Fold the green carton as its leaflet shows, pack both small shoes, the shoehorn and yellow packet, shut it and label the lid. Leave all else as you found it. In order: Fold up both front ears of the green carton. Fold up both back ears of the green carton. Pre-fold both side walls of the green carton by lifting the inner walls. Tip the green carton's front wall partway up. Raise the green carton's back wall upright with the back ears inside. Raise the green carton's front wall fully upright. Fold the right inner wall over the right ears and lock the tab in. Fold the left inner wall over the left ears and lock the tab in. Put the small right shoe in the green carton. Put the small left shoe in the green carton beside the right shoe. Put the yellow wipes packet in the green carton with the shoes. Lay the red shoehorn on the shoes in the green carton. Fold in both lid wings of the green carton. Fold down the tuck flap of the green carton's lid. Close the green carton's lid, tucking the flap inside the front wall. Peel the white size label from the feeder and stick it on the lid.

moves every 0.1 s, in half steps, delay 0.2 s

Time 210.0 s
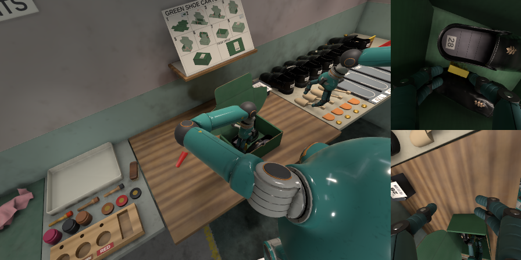C544 R620657453468592521526530408066t500458646i512542646m488540646e694588392 L534691413500600500568500573044t500531645i512470647m488470646e473617372

hold
L499500498
hold
hold
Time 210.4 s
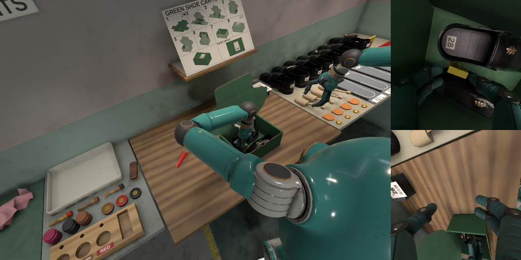C544 R620657453468592521526530408066t500458646i512542646m488540646e694588392 L534691413500600500568500573044t500531645i512470647m488470646e473617371

hold
L500476500
L502448499
L507424501
L511412500e504450505
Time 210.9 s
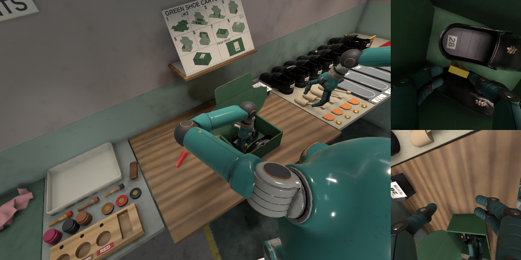C544 R620657453468592521526530408066t500458646i512542646m488540646e694588392 L533687413500600500568500573044t500531645i512470647m488470646e473614371

L513414499
L511430500
L506460500
hold
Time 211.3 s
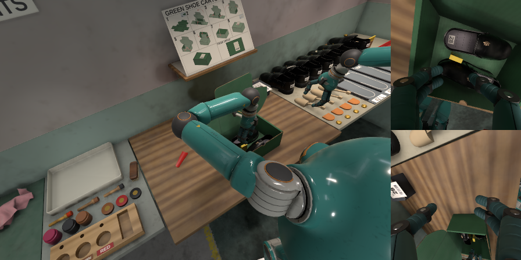C544 R621657453468592521526530408066t500458646i512542646m488540646e694588392 L536670413500600500568500573044t500531645i512470647m488470646e473605372

hold
hold
Lt500502501i500498501m500498501
Lt500513504i500488503m500487503
Lt500525504i500472503m500474503
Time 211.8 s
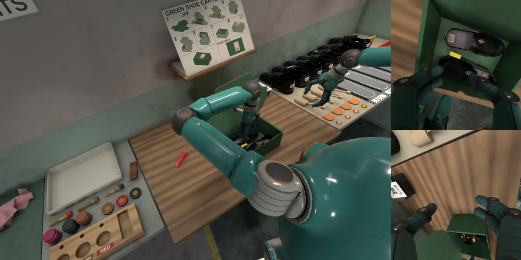C544 R620657453468592521526530408066t500458646i512542646m488540646e694588392 L536666413500600500568500573045t500531645i512470647m488470647e474604372

Lt500537500i500466500m500462500
Lt500532497i500467497m500471498
Lm500480496
Lt500510498m500490498
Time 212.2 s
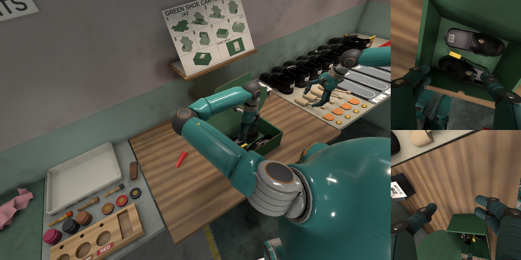C544 R620657453468592521526530408066t500458646i512542646m488540646e694588392 L536666413500600500568500573112t500565648i512437649m488436649e474604372

Lt500504499m500494499
hold
L485500489500506500500t500492500i500508500m500510500
L457500470500518500500t500488500i500512500m500512500
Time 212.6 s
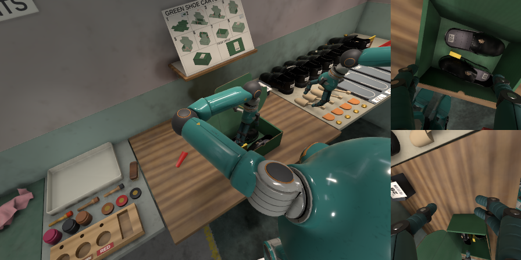C544 R620657453468592521526530408066t500458646i512542646m488540646e694588392 L536666413500600500568500573126t500575646i512427647m488426647e474604372

L432502455500528500500t500489499m500511499
L418504447500532500500t500491499i500510499m500510499
L413506445500534500500t500494499i500511499m500511499
L411508446500534500500t500494500i500511500m500512500
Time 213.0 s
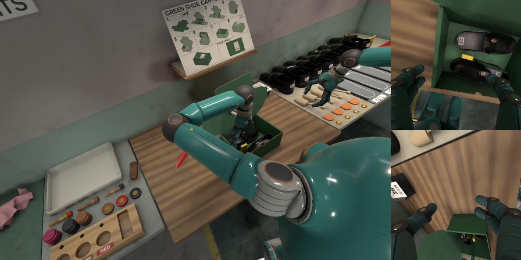C544 R620657453468592521526530408066t500458646i512542646m488540646e694588392 L523667404500600500580500560106t500562646i512439647m488439647e463603360

L410510448500534500500t500494500i500512500m500512500
L409512451498534501500t500493500i500513496m500513496e461474406
L407514458498536501500t500492500i500512493m500512492
L405520468500536500500t500492500i500513486m500514485
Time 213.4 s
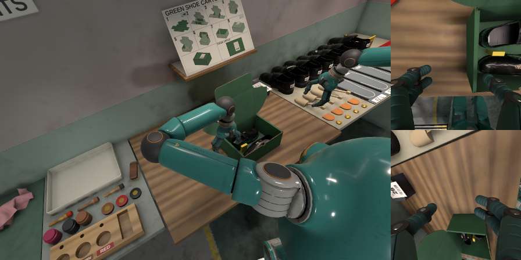C544 R620657453468592521526530408066t500458646i512542646m488540646e694588392 L504669393500600501593500538084t500555646i512454646m488454646e452599340

L403526479500536500500t500491498i500512487m500512487
L402530493500536500500t500491494i500504493m500504493
L405534511500536500500t500491491i500503496m500503497
L409538526500536500500t500490488i500502499
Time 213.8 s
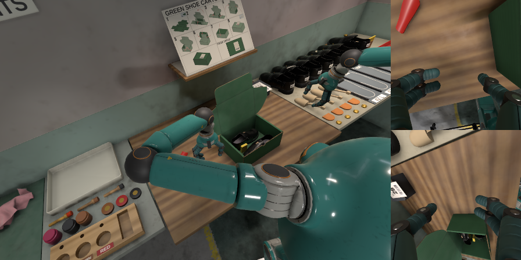C544 R620657453468592521526530408066t500458646i512542646m488540646e694588392 L483674388500600500599500512058t500544644i512469632m488469631e449596324

L415540541500536500500t500490493i500500499m500500499
L422542553500536500500t500497501i500503499m500503499
L429542564501536502500t500501500i500501499m500501500
L434540570503536501500t500499495e510534556
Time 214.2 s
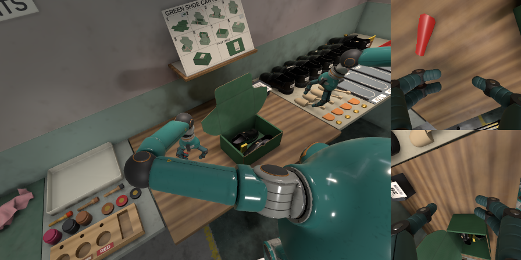C544 R621657453468592521526530408066t500458646i512542646m488540646e694588392 L464683396501600500599499485047t500533634i512470631m488470630e448601327

L441536567503534501500t500497493
L452528561503528501500t500500498
L469522541500520500500t500499500i500502499m500502499
L486510519t500501501i500501500m500501500
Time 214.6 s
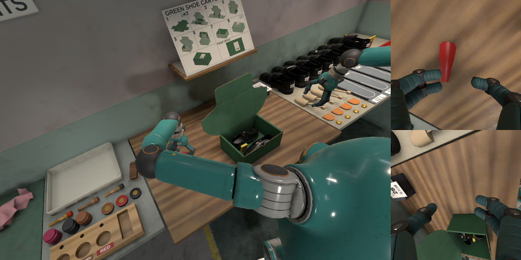C544 R620657453468592521526530408066t500458646i512542646m488540646e694588392 L451690410500600500593500462045t500532630i512471630m488471631e451608339

L497502503501502502500t500497499i500502500m500502500
Lt500497498
Lt500498499i500499501m500499501
L501510497m500498500
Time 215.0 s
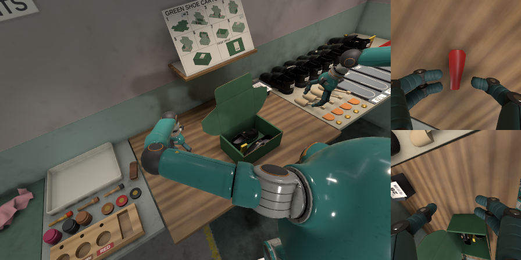C544 R620657453468592521526530408066t500458646i512542646m488540646e694588392 L449692412500600500591500458042t500531630i512472630m488472630e452610341

L501532493
L503546492i500499500
L502548495i500499500
L499542498
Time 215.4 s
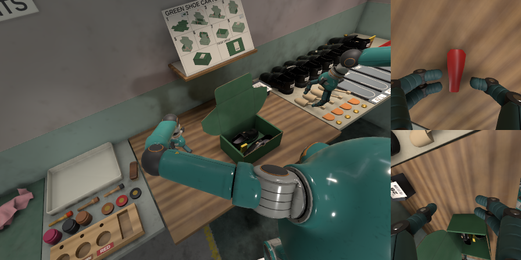C544 R621657453468592521526530408066t500458646i512542646m488540646e694588392 L450697411500600500591500458043t500531630i512471631m488471631e452612341

L500536500
L500524500
L500512500
hold
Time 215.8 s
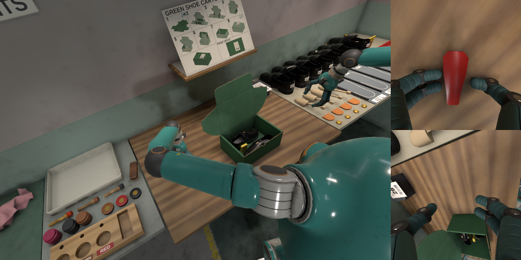C544 R621657453468592521526530408066t500458646i512542646m488540646e694588392 L450705411500600500591500459043t500531630i512471630m488471630e452616342

hold
Li500499501m500499501
Lt500494500i500504501m500504501
hold
hold
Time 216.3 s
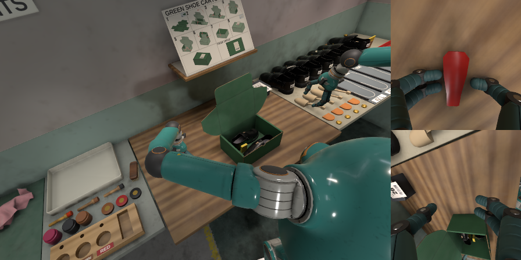C544 R621657453468592521526530408066t500458646i512542646m488540646e694588392 L450705411500600500591500459043t500531629i512471630m488471630e452616342

Li500504500m500504500
Li500504501m500504501
Lt500498501i500504501m500504501
Li500504501m500504501
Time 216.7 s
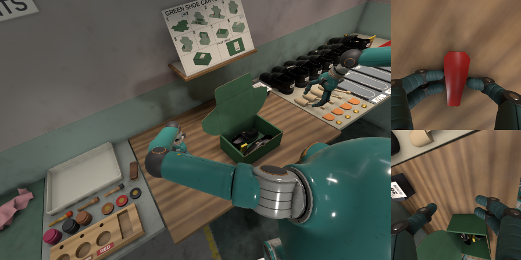C544 R621657453468592521526530408066t500458646i512542646m488540646e694588392 L449705411499600500591501459033t500525629i512475630m488475630e452616342

Lt500497500i500505500m500504500
Lt500502500i500499500m500505500
Lt500501500i500500501m500500501
Lt500499499i500501500m500501500
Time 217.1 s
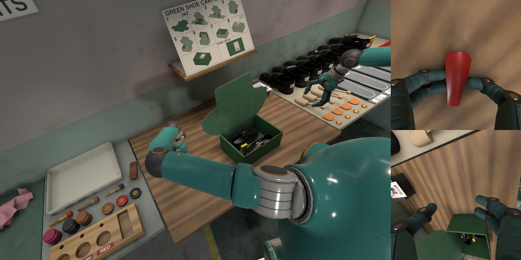C544 R621657453468592521526530408066t500458646i512542646m488540646e694588392 L450705411500600500591500459029t500524630i512478630m488479630e452616342

Lt500497499i500502500
hold
Lt500496499i500503500m500502500
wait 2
L502492499
L502478499
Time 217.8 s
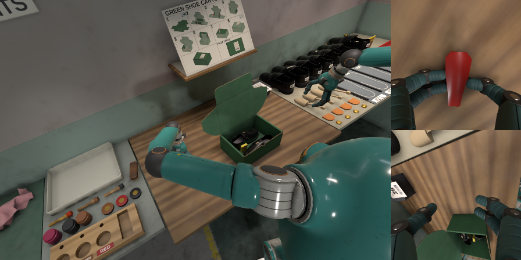C544 R621657453468592521526530408066t500458646i512542646m488540646e694588392 L449705411499600500591501459028t500524629i512478630m488479630e452616342

L501456502
L500446500
L499446498
L499452498
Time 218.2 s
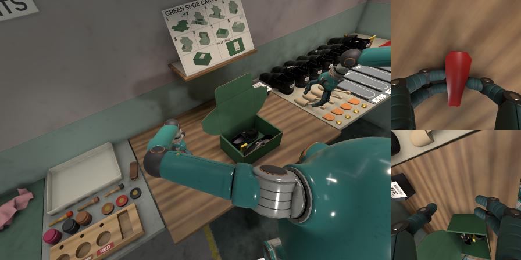C544 R620657453468592522526530408066t500458646i512542646m488540646e694588392 L450698411500600500591500459028t500524629i512478631m488479631e452612341

L500472500
hold
L500500500
hold
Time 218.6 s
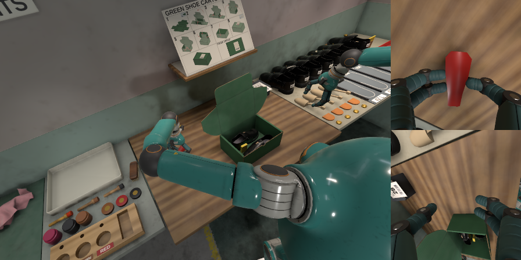C544 R621657453468592521526530408066t500458646i512542646m488540646e694588392 L450690411500600500591500459028t500524629i512478631m488479631e451609339

L505498496500498500500
L524492475500488500500
L546486453500476500500
L563478437500470500500
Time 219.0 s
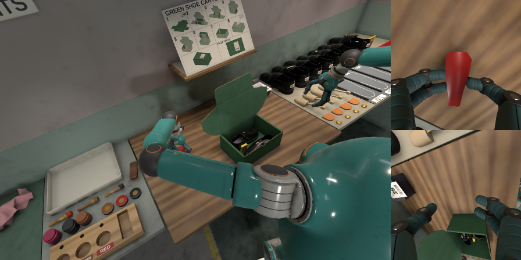C544 R620657453468592521526530408066t500458646i512542646m488540646e694588392 L452690409500600500592500462028t500524629i512478631m488479631e451608337

L572474434500468500500
L576470437498466501500
L579466444497466499500t500498500i500504498m500503499
L584462457499466498500
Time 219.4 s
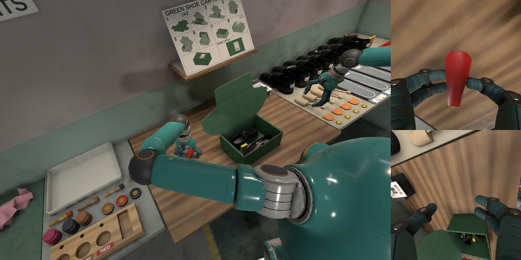C544 R621657453468592521526530408066t500458646i512542646m488540646e694588392 L467684395499600501599501485028t500524629i512478631m488479631e448601327

L588458472499468498500
L590458493497470499500e508488529
L593462511497470499500e510500552
L592466529500470500500e515512569
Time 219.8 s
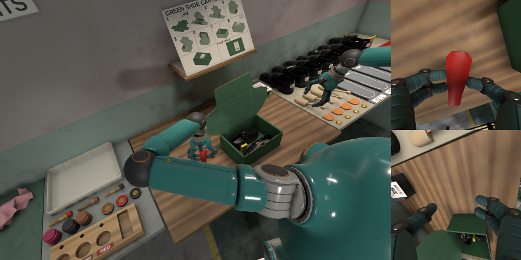C544 R620657453468592521526530408066t500458646i512542646m488540646e694588392 L486675389500600500600500508028t500524630i512479630m488480630e449597327

L591476538498472501500e522520584
L589478548500474500500e530518589
L588486552499474498500e540518592
L589492554499474498500e547518593
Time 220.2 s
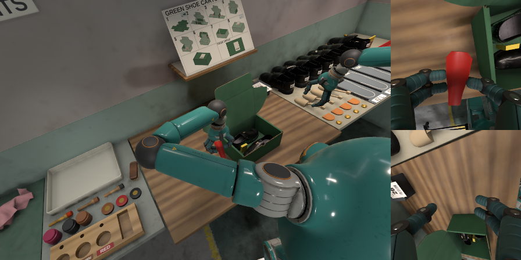C544 R620657453468592522526530408066t500458646i512542646m488540646e694588392 L505669397499600500596501529028t500524630i512479630m488480630e454600344

L589496554500476500500e554516590
L588502552500478500500
L589500554502478499500
L590506552500478500500
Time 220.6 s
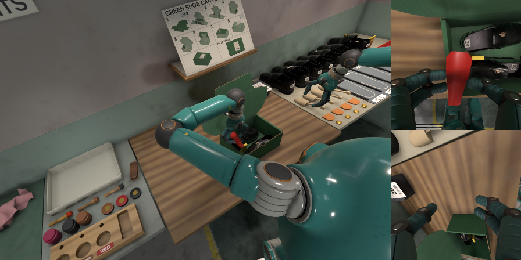C544 R620657453468592521526530408066t500458646i512542646m488540646e694588392 L525668409500600500589500545028t500524630i512479630m488480630e465604363

L588510550500480500500
L586514551502480499500
L577524546502482499500i500502500
L555540538500490500500
